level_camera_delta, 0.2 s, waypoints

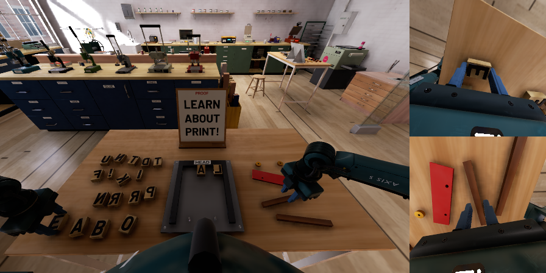R 304 482 244, 0 100 0, 21 0 -98, 27. L -499 514 165, 0 100 0, -19 0 98, 49. Base. Head 0 40. Camera 535, 0 64 77, 100 0 0

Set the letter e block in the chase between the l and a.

R500500500 L500501500500500500494 B500500500
